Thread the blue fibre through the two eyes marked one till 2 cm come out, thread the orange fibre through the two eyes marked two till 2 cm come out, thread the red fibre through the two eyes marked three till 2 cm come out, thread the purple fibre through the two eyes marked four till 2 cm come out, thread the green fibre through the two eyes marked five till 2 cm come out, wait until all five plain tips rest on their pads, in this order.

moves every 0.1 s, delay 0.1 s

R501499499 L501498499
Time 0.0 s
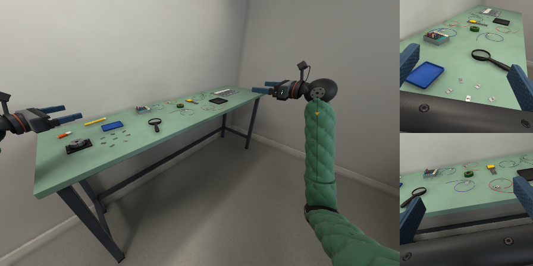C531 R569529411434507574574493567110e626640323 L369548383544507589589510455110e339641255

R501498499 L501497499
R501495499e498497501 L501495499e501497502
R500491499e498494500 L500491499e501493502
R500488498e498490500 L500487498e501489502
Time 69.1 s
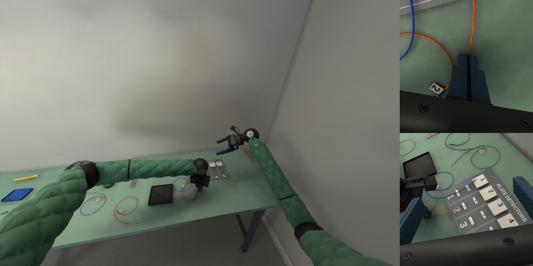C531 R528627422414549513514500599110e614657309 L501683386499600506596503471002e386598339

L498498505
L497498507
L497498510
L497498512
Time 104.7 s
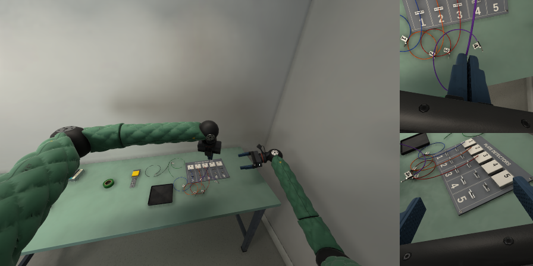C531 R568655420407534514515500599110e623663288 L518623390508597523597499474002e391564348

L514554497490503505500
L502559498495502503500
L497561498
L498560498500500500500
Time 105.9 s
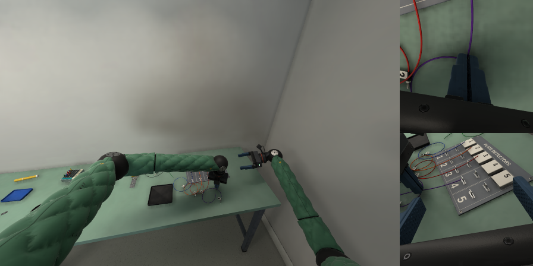C531 R567655420407534514515500599110e623663288 L527682390499600506595503468002e411595348

hold
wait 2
L499498499
L498498499
hold
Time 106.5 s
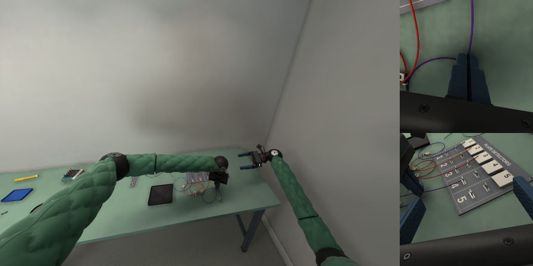C531 R567655420407534514515500599110e623663288 L528683390499600506595503468002e412595348

L498498499
hold
hold
L500501502503499500500
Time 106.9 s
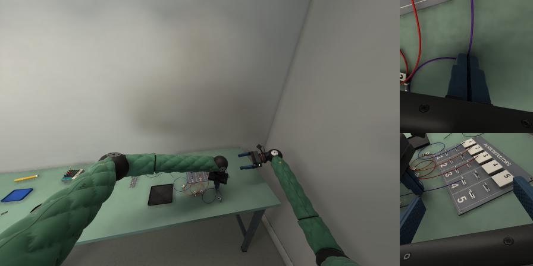C531 R567655420407534514515500599110e623663288 L527683390499600506595503468002e411595348

L500503505505497501500
L499502504504498501500
L499499504
L498498505
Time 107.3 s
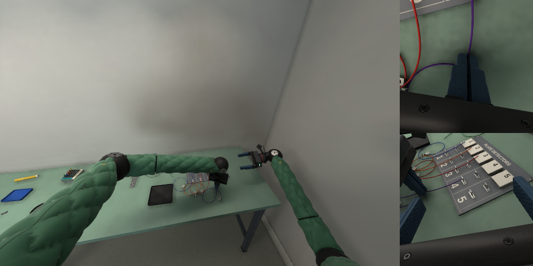C531 R567655420407534514515500599110e623663288 L528684392498599510596505471002e412595349

L497498505
L498499503
L499499501
hold
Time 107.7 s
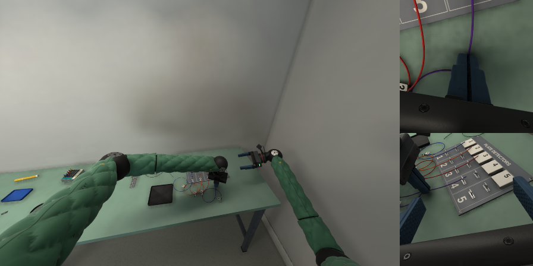C531 R567655420407534514515500599110e623663288 L527684394498599511595505471002e412595349

hold
L498498503
L497498507
L497498510
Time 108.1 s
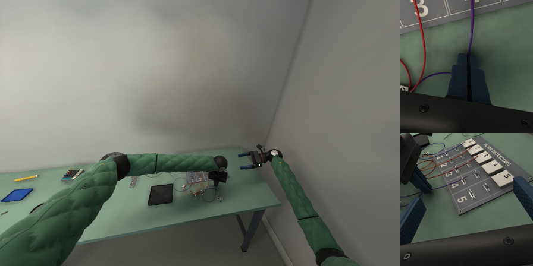C531 R567655420407534514515500599110e623663288 L527684396498599511596505471002e413595349

L497498510
L498498509
L498498506
L499498503
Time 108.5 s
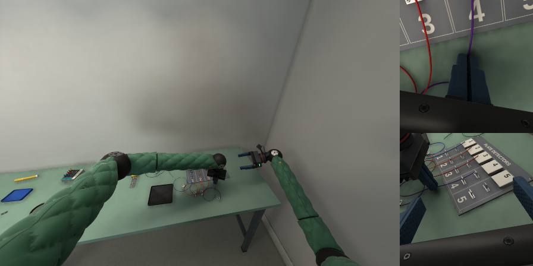C531 R567655420407534514515500599110e623663288 L526684400498599511596505471002e413595349

hold
hold
hold
hold
hold
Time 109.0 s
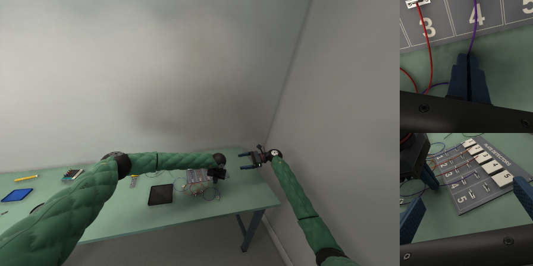C531 R567655420407534514515500599110e623663288 L526684401498599511595505471002e414594349

L500499495
L500499492
hold
hold
hold
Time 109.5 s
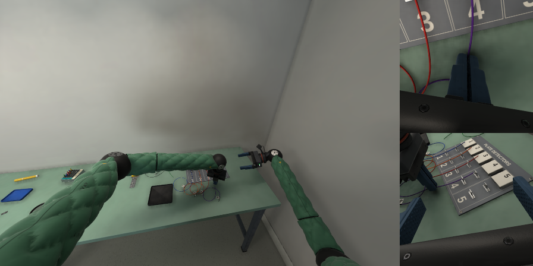C531 R567655420407534514515500599110e623663288 L526684399498599511595505471002e413595349

L499497501498501499500
L498496504496502499500
L497497506
L498498506499499500500
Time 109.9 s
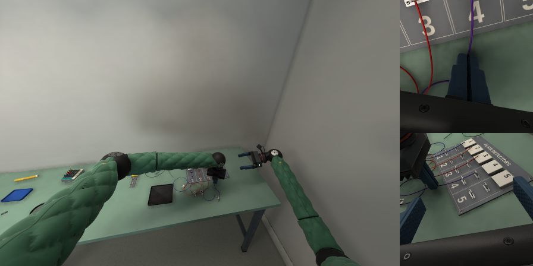C531 R567655420407534514515500599110e623663288 L526683401499600508595504469002e413595349

L501498508500496500500
L503498512501493499500
L503498517501490499500
L503498519501488499500
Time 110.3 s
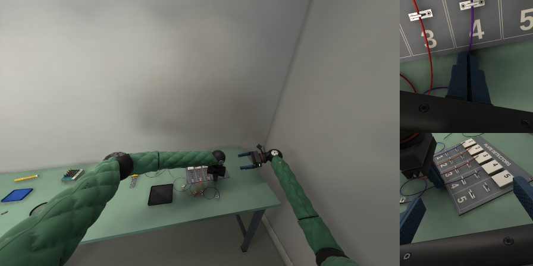C531 R567655420407534514515500599110e623663288 L527683405499600508597503476002e415595349

L502498518500489499500
L501497514499491499500
L501497511498492499500
L500497507498494499500
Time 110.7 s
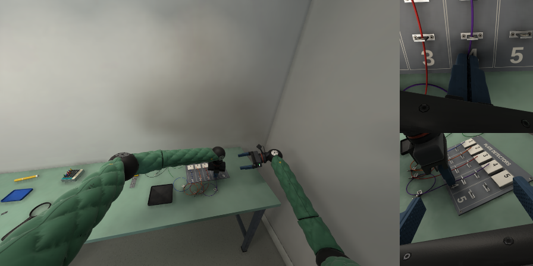C531 R567655420407534514515500599110e623663288 L528683412499600506600502490002e420596349

L499498503
hold
hold
hold
L500498499500500500510
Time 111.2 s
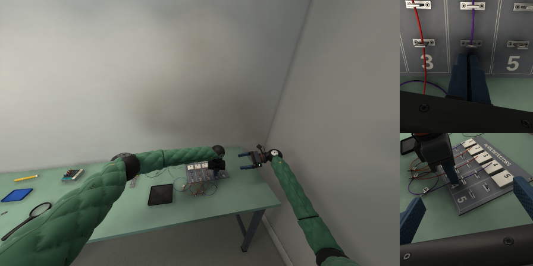C531 R567655420407534514515500599110e623663288 L528683415499600504600501496002e422597349

hold
hold
hold
hold
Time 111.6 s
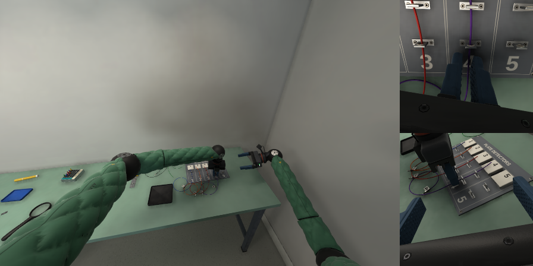C531 R567655420407534514515500599110e623663288 L528683415499600504600501496012e422596349

hold
R506498500 L499486499
R514498501 L498473499501501500540
R522498503 L495459499503506499540
R526499503 L491452499505512499540
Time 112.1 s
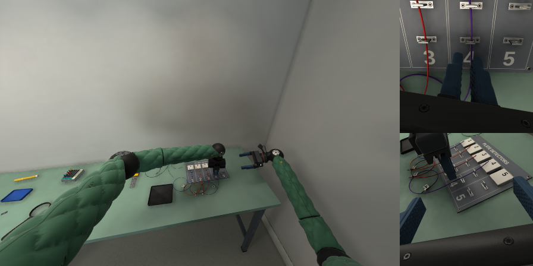C531 R570655420407534514515500599110e624662288 L528678415499600505600501495012e420594350

R523498503 L486456500507519499540
R517498502 L483468499509523499540
R509498501 L481477499509525500538
L480482500509525502500
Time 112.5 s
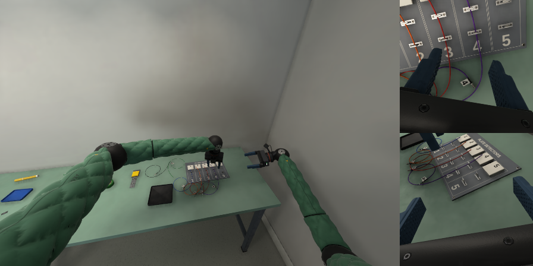C531 R580655422407534514515500599110e628659289 L523660415503599515595501470070e408583351

L480485500509525503500e481484498
L479488499510525504500
L479489498510525504500
L478490498509524505500
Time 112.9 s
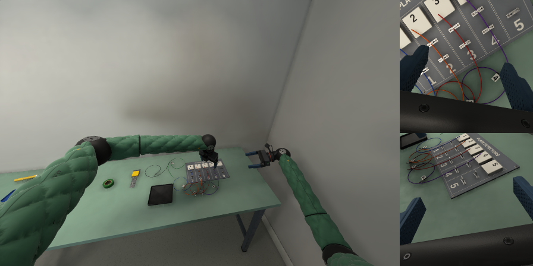C531 R581655422407534514515500599110e629659289 L514654415507596527577512437090e397575349

L476491499509524507500
L477493498509523507500
L476495498508523508500
L475495499507523510500
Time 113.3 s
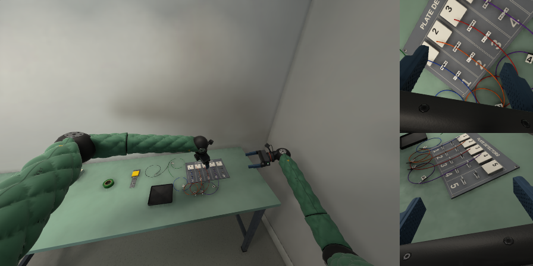C531 R581655422407534514515500599110e629659289 L506651415510593536552526419090e386569346

L476496498506523511500e488482496
L475496498505524511500
L475498496503524512500
L474498496501523513500
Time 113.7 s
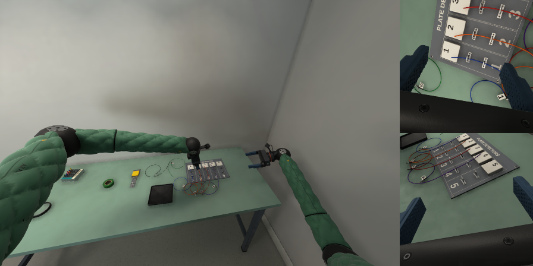C531 R581655422407534514515500599110e629659289 L495650415510590542511541410090e379560343

L475498496499523512500
L475499496498523512500
L474500496498523512500e497483498
L475501496497523512500e499485499
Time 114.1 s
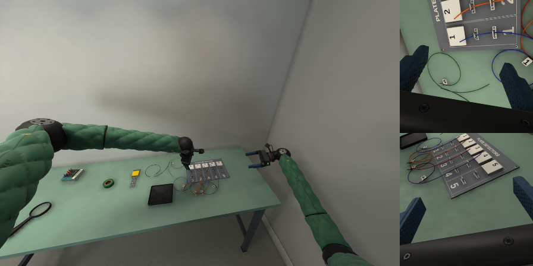C531 R581655422407534514515500599110e629659290 L484650414508592539472540413090e373553341

L475500496496524512500
L475501495495524511500
L475501495494523510500
L475501495494524510500
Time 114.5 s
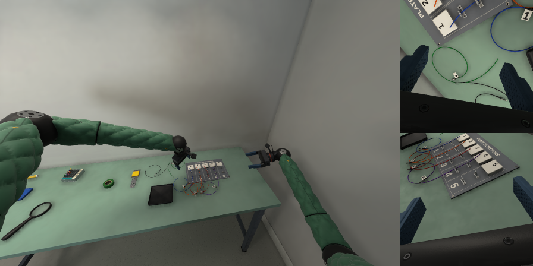C531 R581655422407534514515500599110e629659289 L475651413505594533440529425090e370546339

L475503495494525509500
L473504495494525508500
L469508495493524507500
L466513494493522506500e493506496
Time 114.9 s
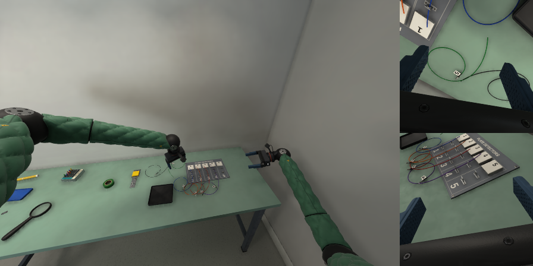C531 R581655422407534514515500599110e629659289 L463653411501597523412512454090e366543336

L473519495495516503500e497511499
L482519497497509502500
L491512498
L497503499
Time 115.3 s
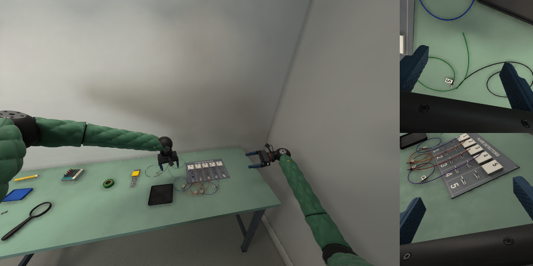C531 R582655422407534514515500599110e629659290 L452659410500599515403504476090e363545334

hold
L500498498
hold
hold
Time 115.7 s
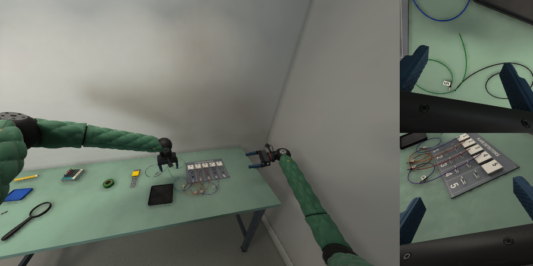C531 R582655422407534514515500599110e629659289 L451662410500599515403503477090e363545334

R498498498
R497497498
hold
R499498499
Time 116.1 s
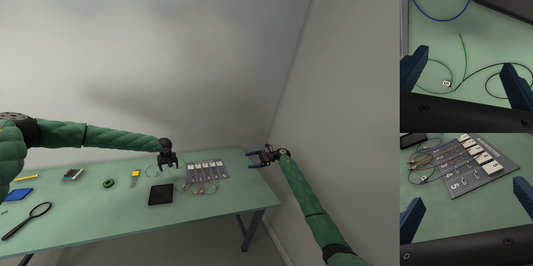C531 R581655422407534514515500599110e629659289 L451662410500599515403503477090e363545334

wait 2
L495502508499499500460
L491505518498498499460
L488510527496496499460
L486515531495494499500
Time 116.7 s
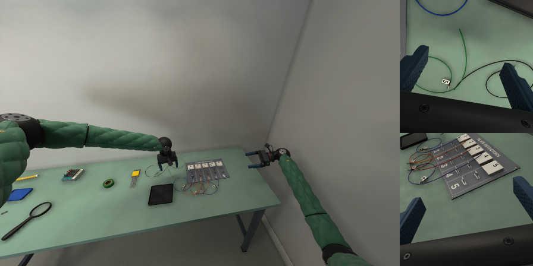C531 R581655422407534514515500599110e629659290 L449663414500599513403503476090e364547335

L486520531494493500460
L488524529494493500462
L490529521495494500500
L493531513497496500500
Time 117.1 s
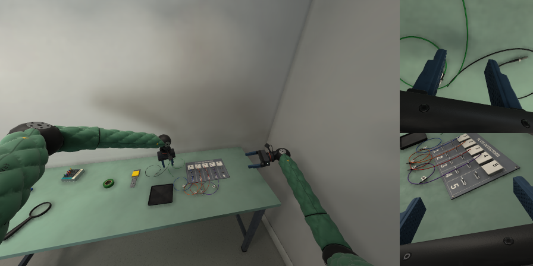C531 R581655422407534514515500599110e629659289 L444672428500600504406501466040e371557339

L496525505499498500500e519523508
Re493500508 L498518501
L499510499
L499507498
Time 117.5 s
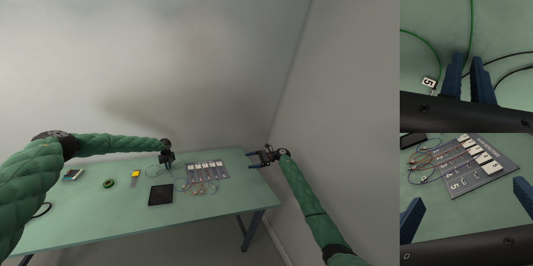C531 R581655422407534514515500599110e629659289 L443683431500600500407500462012e376565341

L497503502500502500500
L496501505500504500500
L494501509500507500500
L492501513500509500500
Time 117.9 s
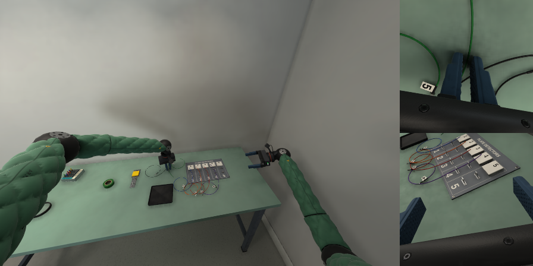C531 R581655422407534514515500599110e628660289 L443685432500600500407500463012e377566342

L491501517500512500500
L490501519501513500500
L490502520501514500500
hold
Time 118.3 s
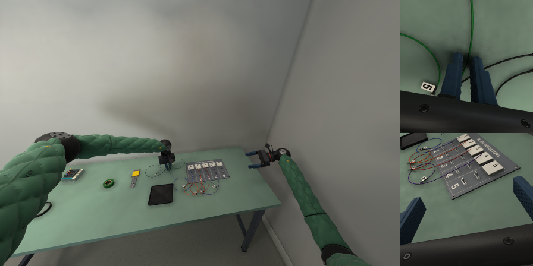C531 R581655422407534514515500599110e628660289 L443685432500600500407500464012e377567342

hold
R499498499 L499499499500500500500
hold
hold
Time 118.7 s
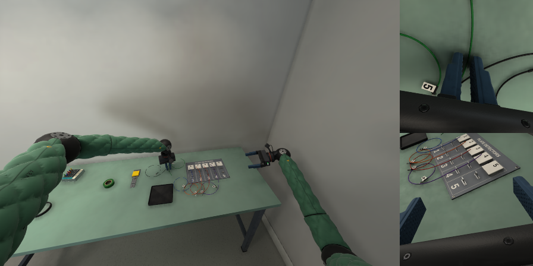C531 R581655422407534514515500599110e628660289 L443685432500600499406500465012e377567342

L499499498
hold
hold
hold
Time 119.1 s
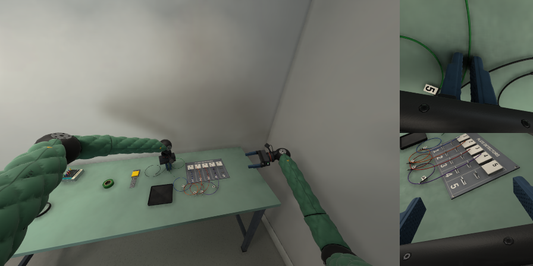C531 R581655422407534514515500599110e628660289 L443685432500600499407500464012e377568342

L496497499502499500500
L495497500
L495498502501501501500
L495499503500503501500
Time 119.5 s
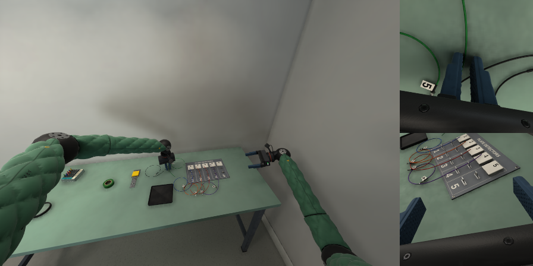C531 R581655422407534514515500599110e628660289 L442685432500600501407500464012e376567341

L496499503500503500500
L497498503500503500500
L497498504501504500500
L497498505501504500500
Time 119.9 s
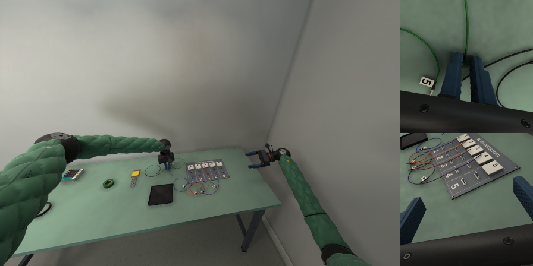C531 R581655422407534514515500599110e628660289 L441685434499600501405500468012e377567341

L497498504500504500500
L498498504500504500500
L498498504500503500500
hold
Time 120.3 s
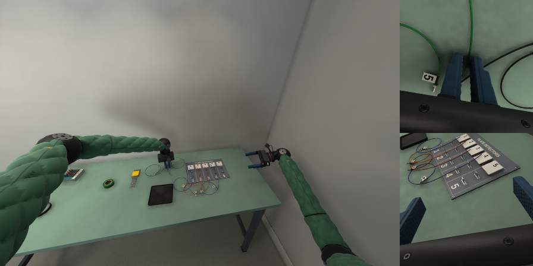C531 R581655422407534514515500599110e628660289 L440685436500600501403500474012e378568342

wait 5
L499499499
hold
hold
L499498498
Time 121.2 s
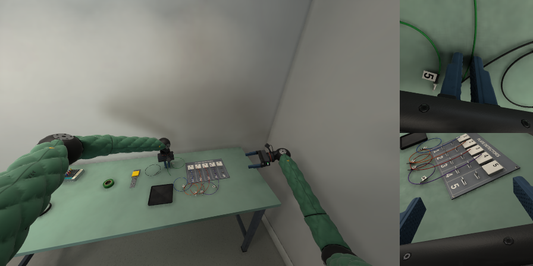C531 R581655422407534514515500599110e628660289 L440685437500600501403500474012e378569342

L499498497
L499498497500501499500
L500500497
L500503498
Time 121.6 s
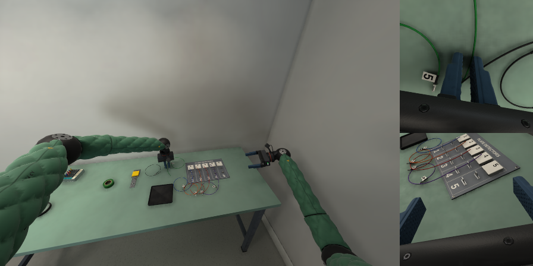C531 R581655422407534514515500599110e628660289 L439685436500600501403500475012e377569342

L500505498
L500498498
L499498498
hold
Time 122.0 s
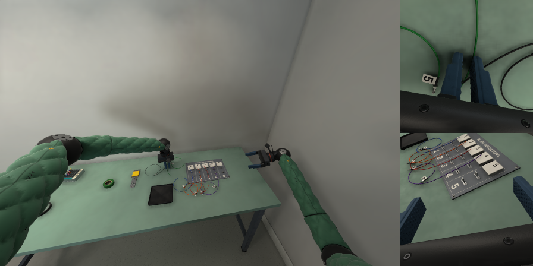C531 R581655422407534514515500599110e628660289 L440685436500600501403500475012e377569342

hold
L499499499
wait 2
L499498499500499500500
L498497499499498500500
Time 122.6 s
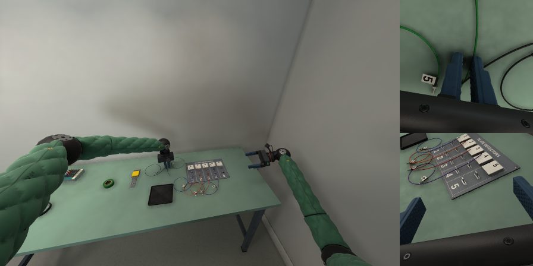C531 R581655422407534514515500599110e628660289 L440685436500600501403500475011e377569342

L498497497
L498498495
L497498493
L498500495
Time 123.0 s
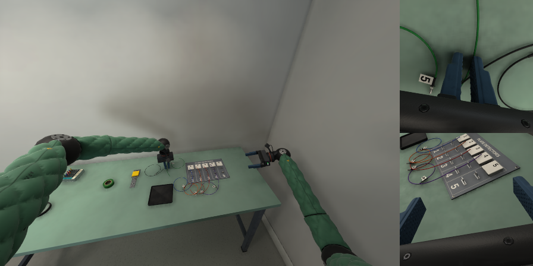C531 R581655422407534514515500599110e628660289 L439685435500600500404500473012e377569341

L499502497
L499504499
L500499499
hold
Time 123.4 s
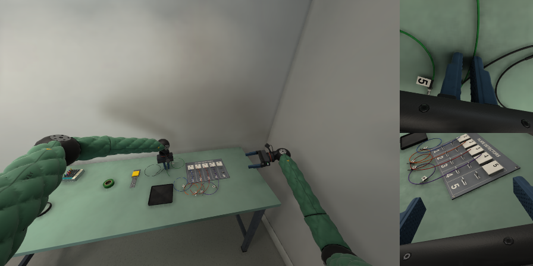C531 R581655422407534514515500599110e628660290 L439686435500600500404500473012e376569341

hold
hold
L499499498
hold
hold
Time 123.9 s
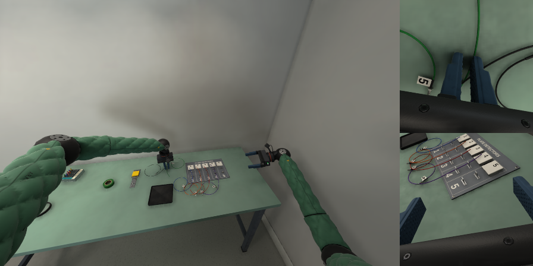C531 R581655422407534514515500599110e628660289 L439685435500600500404500473011e376569341

L499496498
L499492499
L499487499501500501500
L499485499
L499487499
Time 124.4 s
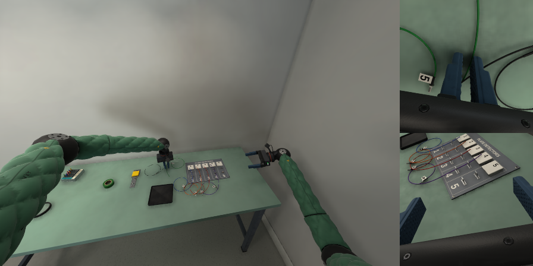C531 R581655422407534514515500599110e628660289 L439683434500600500404500474012e375567341

L499491498
L499495498
L499497499
hold
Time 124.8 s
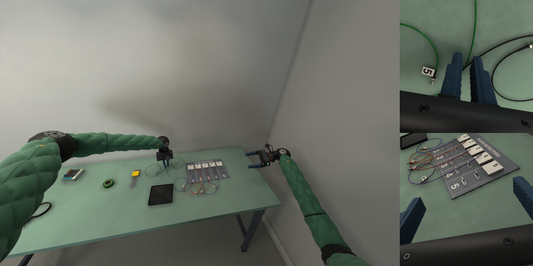C531 R581655422407534514515500599110e628660289 L439679434499600500404499474012e374565341

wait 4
L500499499
hold
hold
hold
L500501494500497500500
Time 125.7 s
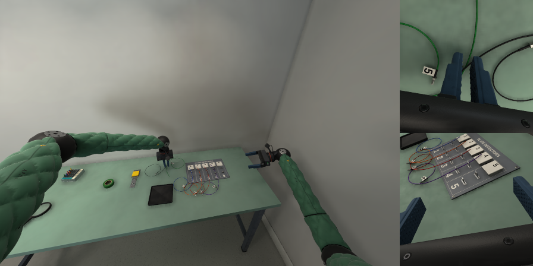C531 R581655422407534514515500599110e628660289 L439679434499600500404499474012e375565341

L500504490500494500500
L499506489500495500500
L499507492
L499508495
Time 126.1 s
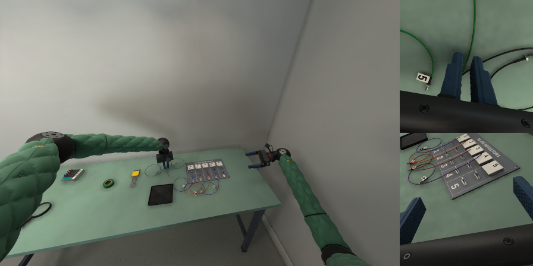C531 R581655422407534514515500599110e628660289 L439681432499600500405499468012e373565340

L500508498
L500505499
L500503499
L499501499
